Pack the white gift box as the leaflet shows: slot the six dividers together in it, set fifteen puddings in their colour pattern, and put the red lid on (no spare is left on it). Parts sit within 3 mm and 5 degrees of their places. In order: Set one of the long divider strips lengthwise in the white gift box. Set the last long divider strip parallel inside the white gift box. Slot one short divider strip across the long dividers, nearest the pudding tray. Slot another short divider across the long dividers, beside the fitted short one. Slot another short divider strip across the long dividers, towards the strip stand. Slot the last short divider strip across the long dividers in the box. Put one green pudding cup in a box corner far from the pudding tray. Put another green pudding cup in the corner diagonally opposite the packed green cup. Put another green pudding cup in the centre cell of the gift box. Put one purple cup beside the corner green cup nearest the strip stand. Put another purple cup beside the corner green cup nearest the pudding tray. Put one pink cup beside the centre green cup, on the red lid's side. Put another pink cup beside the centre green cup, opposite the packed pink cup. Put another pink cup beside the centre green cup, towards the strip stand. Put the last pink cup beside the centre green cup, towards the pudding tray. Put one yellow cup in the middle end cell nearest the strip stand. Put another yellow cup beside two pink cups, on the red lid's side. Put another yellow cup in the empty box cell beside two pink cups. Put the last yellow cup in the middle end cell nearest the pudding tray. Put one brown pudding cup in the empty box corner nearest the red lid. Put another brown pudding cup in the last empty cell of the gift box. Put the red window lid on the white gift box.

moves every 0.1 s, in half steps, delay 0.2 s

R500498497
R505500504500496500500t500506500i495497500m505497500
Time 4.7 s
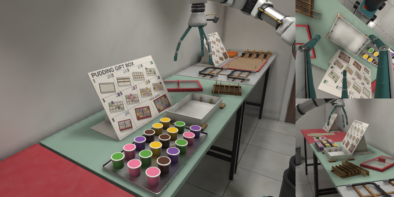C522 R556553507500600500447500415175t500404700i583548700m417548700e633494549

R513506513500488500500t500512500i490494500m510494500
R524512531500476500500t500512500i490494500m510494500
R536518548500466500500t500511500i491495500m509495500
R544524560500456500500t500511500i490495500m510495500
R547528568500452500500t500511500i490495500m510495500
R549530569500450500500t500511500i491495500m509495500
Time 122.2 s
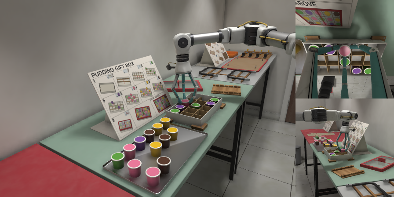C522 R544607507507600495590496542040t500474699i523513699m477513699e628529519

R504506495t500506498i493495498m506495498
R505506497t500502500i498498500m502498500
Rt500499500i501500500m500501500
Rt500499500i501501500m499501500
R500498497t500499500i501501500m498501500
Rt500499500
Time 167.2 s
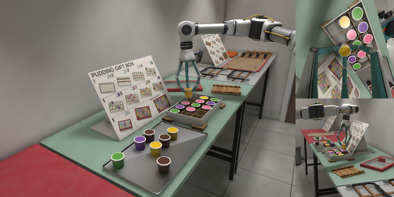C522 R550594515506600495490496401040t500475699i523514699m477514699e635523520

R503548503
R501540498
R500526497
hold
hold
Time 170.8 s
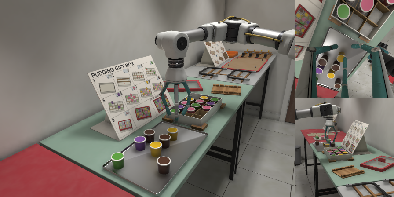C522 R525600449501600501585499447052t500468699i528516699m472516700e593522503

R485520453497480503500e474508481
R492518475e486510491
R498512487
hold
hold
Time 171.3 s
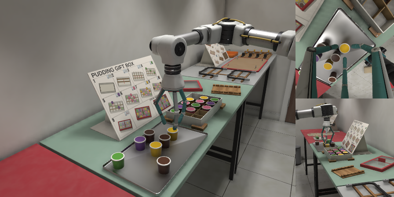C522 R521603440500600500591500459052t500468699i528516699m472516700e587523499

hold
R501510498
R500522500
R500532500503500500500
R500534500
R501524498
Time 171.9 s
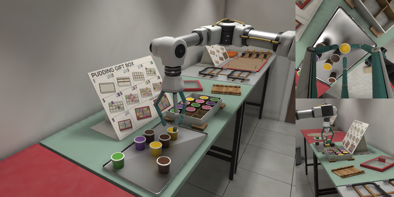C522 R521605439500600499591500460052t500468699i528516699m472516700e587525499

R501514498
hold
Rt500502500i498499500m502498500
Rt500508500i496498500m504497500
Rt500505500m504497500
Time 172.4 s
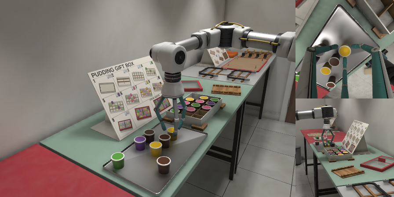C522 R521609440500600501591500460052t500468699i528516699m472516700e587527499

Rt500504500i496498500m504498500
Rt500504500i496498500m505498500
Ri500500501m501500500
Rt500503499i495497499m506497498
Rt500507497i489494496m511493496
R501494498i488493496
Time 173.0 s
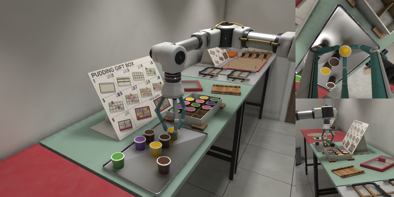C522 R521609440500600501591500460041t500475700i524514700m476514700e587527499

R500478497t500507498
R501454498i490495497
R503422500
R510402506500502500500
R535412530500506503500
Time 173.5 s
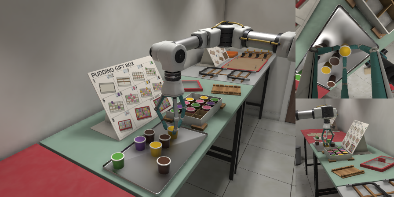C522 R521606440500600500591500460039t500475698i523513699m477513699e587524499

R562438557500508503500
R583468581502512504500e602486565
R596486594502514504500e619494570
R599494597503514505500
R600498598505514504500
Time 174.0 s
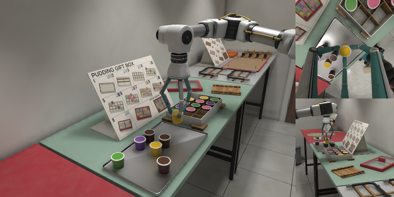C522 R530593449498600501589502455039t500475698i523513699m477513699e601519508

R600498598505514504500
R600500598505514504500
R597502593505514504500
R589510586505512504500
R566530561503510503500e599524519
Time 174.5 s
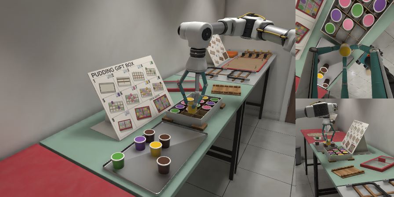C522 R549593469494600503585507447039t500475698i523513699m477513699e628521519

R541550538e562526510
R521556515e532522506
R509554505
R504546498t500506499m511495497
R503538497
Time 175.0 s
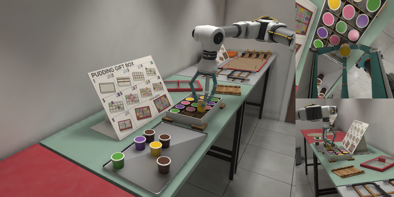C522 R560600479493600505582509443039t500475698i523513699m477513699e641525521

R500526497
R500512497
hold
hold
hold
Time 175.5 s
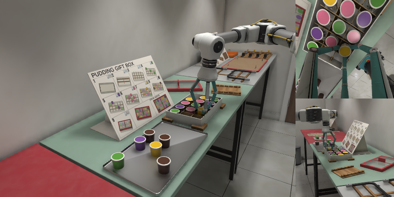C522 R560607479493600505582509443039t500475699i523513699m477513699e640527521

R501502498
R501506498t500505499i492497498m508496498
R501506498t500502500i497499500m503499500
R500504497t500499500i501500500m499500500
Rt500499500i501500500m499501500
Rt500498500i502501500m499501500
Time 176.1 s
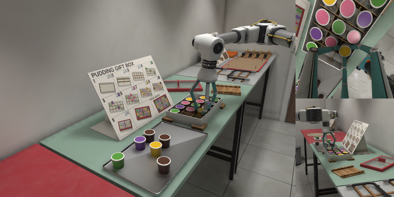C522 R560608480493600505582509443040t500475699i523514699m476513699e641528521

hold
R500494497
R500478497t500499500m499500500
R496458492t500497500i501501500m498501500
R479448472498502499500t500496500i502502500m497502500
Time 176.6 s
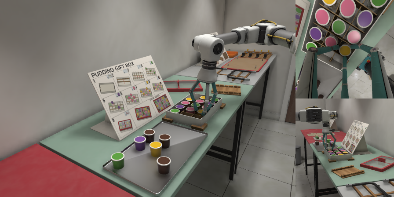C522 R560608480493600505582509443044t500473699i526514699m475515700e640528521

R456450447t500496500
R431464418498502496500e392474479
R415478402498502496500e370476468
R409490391498502496500e362480459
R407496387497504497500
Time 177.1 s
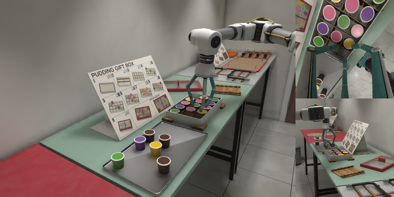C522 R553600472494600504581507442052t500468699i528516699m472516700e626523518

R405498386497504497500
R405500386
R404500387498504499500
R405498386498504499500
R405498386497504497500e388502418
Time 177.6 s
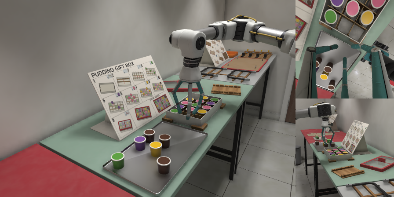C522 R534600451497600503580504440052t500468699i528516699m472516700e599521507

R405498386e392500408
R407498387497502497500
R408498388
R416502398496502499500
R427506412497502500500
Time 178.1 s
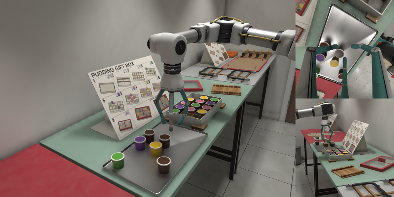C522 R518600431499600502579502438052t500468699i528516699m472516700e581521492

R448514438
R468520460499502502500
R486518480
hold
hold
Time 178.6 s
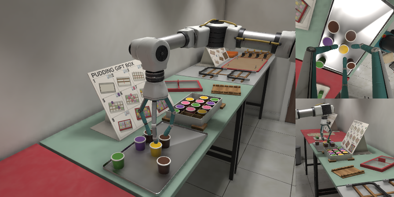C522 R504602415501600500578500437052t500468699i528516699m472516700e568524477

hold
hold
R501512498
R501524498
R501534498
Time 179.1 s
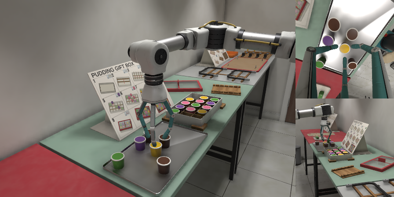C522 R504603415500600500578500437052t500468699i528516699m472516700e568525477

R500534497
R501524496
hold
hold
R501500498t500502501i498498500m503498500
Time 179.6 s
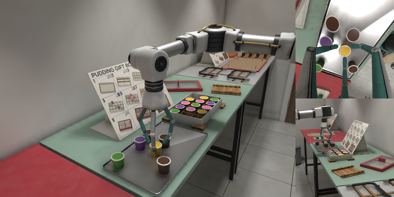C522 R504609415500600500578500437052t500468699i528516699m472516700e567528477

Rt500507501i496497500m505497500
Rt500505500
Rt500506500i496498500m505497500
Rt500501500i496498500m501499500
Rt500503499i497498499m504498499
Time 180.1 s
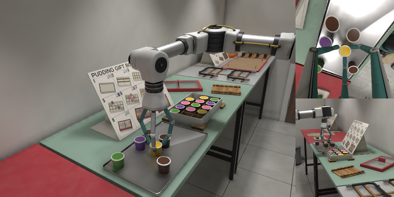C522 R504609415500600500578500437042t500473700i524514700m476514700e567528477

Rt500507498i492495498m509495497
Rt500508498m510494497
R500494497t500506499m508494498
R500478497i493497498m507495498
R501454498
R503420503
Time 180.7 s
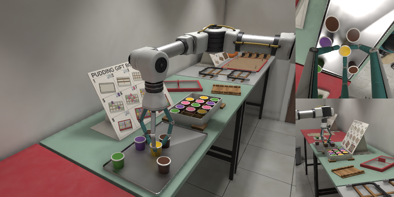C522 R504609415500600500578500437040t500474700i523513699m477514700e567528477

R511398512501496498500
R528410542501486498500
R548440577503478497500
R566470605501470496500
R572488619502466494500
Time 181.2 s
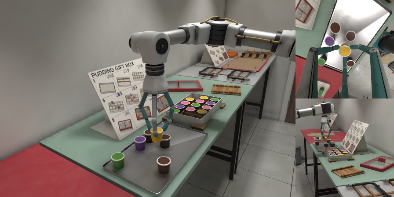C522 R507594420500600501581500441040t500474700i523513699m477514700e571520481

R575496621502464494500
R575498621504464495500
R575500621504466495500e592500580
R576500624505466494500
R576498624505466494500
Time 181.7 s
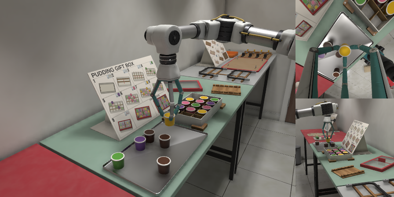C522 R521593444502600502592499462040t500474700i523513699m477514700e588520499

R575498621505464494500
R575500619504466495500
R570506612504468495500
R554526585503476497500
R536548554503484497500
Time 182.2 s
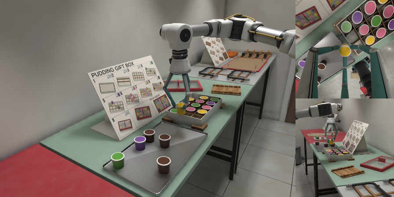C522 R535593469504600506599497484040t500474700i523513699m477514700e608521512

R518558525
R508556509
R503548503503498500500e505518504
R501540498
R500526497
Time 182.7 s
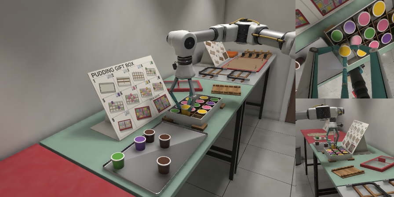C522 R540602476505600507599495491040t500474700i523513699m477514700e613525515

hold
hold
hold
hold
R501502498
R501506498t500504499i495497499m505496499
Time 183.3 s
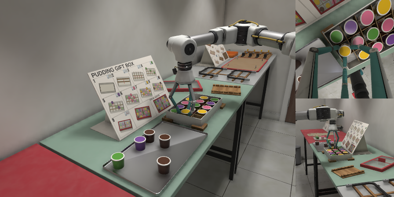C522 R540607476505600508599496491040t500474700i523513699m477514700e613527515

R501508498t500501500i498499500m502499500
Rt500499500i501500500m499500500
R501500496t500499500i501501500m499501500
R501498496499500502500t500498500i502501500m499501500
Rt500498500i502501500m498501500
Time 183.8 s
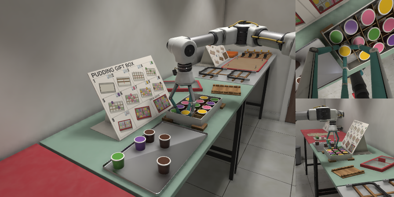C522 R540608476505600508599496491043t500473700i524514700m475515700e613527515

hold
Rt500499500m499500500
R500494497t500499500
R500474497
R495454493t500498500i502501500m499501500
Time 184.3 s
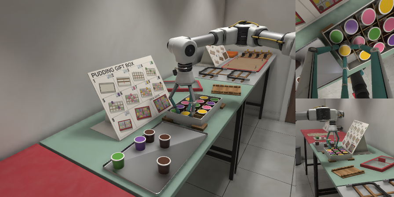C522 R540608476505600507600496491047t500470700i526515700m474515700e613528515

R471446470500496500500t500498500m498501500
R443452444497492500500i502501500
R415468418496488502500
R398482403495486503500e394496442
R392492395495484503500e389500433
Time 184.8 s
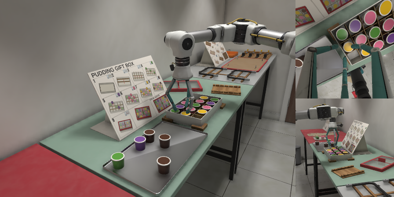C522 R533600470504600506600496494051t500468700i528516700m472516700e606525511

R389496393495484503500e390504425
R389498393493484505500e398504422
R390500394495486506500e402510417
R398500401495486506500
R412504412496488505500
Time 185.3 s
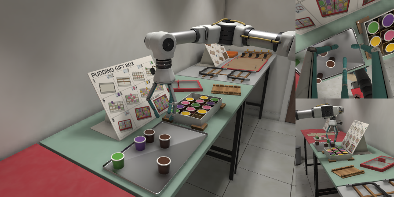C522 R511600450502600502600498505051t500468700i528516700m472516700e584524496

R435514437
R460522458497494503500
R481520479
hold
hold
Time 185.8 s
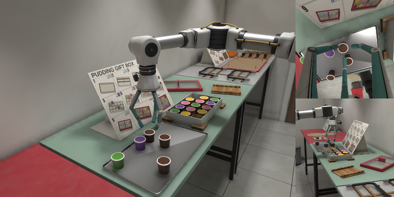C522 R499603438501600500599499510051t500468700i528516700m472516700e574527485

hold
R500498497
hold
R500500497
R500510497
R500522497
R501530496
R501532496
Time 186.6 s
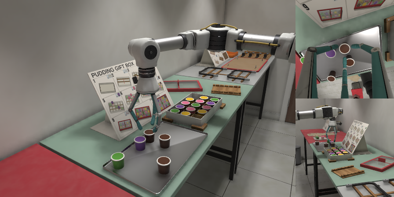C522 R498604437500600500599500511051t500468700i528516700m472516700e573528485

R501522496
hold
hold
R501500498t500504500i497498500m503498500
Rt500506500i495497500m505497500
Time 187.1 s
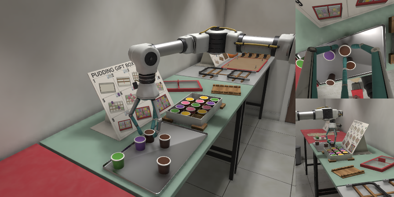C522 R498609437500600500599500511051t500468700i528516700m472516700e573531485

Rt500506500
Rt500505500i495497500m505497500
Rt500503499i496498499m504498499
Rt500507498i491495497m509494497
R500494497t500509497i489494496m512493496
R500476497
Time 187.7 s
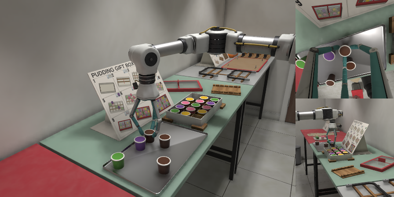C522 R498609437500600500599500511041t500474700i523513700m477514700e573531485

R501452498i490494497
R505418504
R512398513500498500500
R533410544503492500500
R556442576504484498500
